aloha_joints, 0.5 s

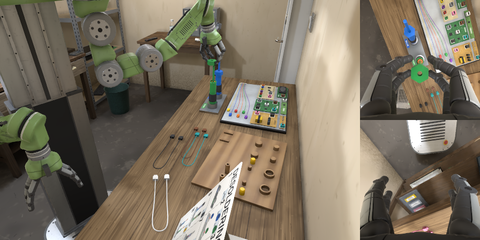R joints -15 -56 57 111 119 149 49, 272 -146 842, 0 0 -100, 9 100 0, 126, tips 18 -74 147, 18 74 147, -18 74 147, -18 -74 147. L joints 68 2 86 44 108 150 -131, 231 680 1073, -3 34 -94, 100 9 0, 29, tips 19 23 146, 18 -22 147, -18 -25 147, -18 25 147. Torso joints 682. Base. Camera 959 -232 1427, -63 58 -51, 69 72 -3
[1.193, 0.043, 1.499, 0.765, 1.890, 2.625, -2.283, 0.23, 0.019, 0.023, 0.146, 0.018, -0.022, 0.147, -0.018, -0.025, 0.147, -0.018, 0.025, 0.147, -0.259, -0.969, 1.004, 1.941, 2.079, 2.601, 0.852, 1.00, 0.018, -0.074, 0.147, 0.018, 0.074, 0.147, -0.018, 0.074, 0.147, -0.018, -0.074, 0.147, 0.682, 0.000, 0.000, 0.000]

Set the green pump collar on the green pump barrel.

[1.207, 0.089, 1.401, 0.795, 1.948, 2.563, -2.240, 0.23, 0.019, 0.023, 0.146, 0.018, -0.023, 0.146, -0.018, -0.006, 0.141, -0.018, 0.006, 0.142, -0.257, -0.969, 1.003, 1.941, 2.080, 2.600, 0.851, 1.00, 0.018, -0.074, 0.147, 0.018, 0.074, 0.147, -0.018, 0.074, 0.147, -0.018, -0.074, 0.147, 0.682, 0.000, 0.000, 0.000]
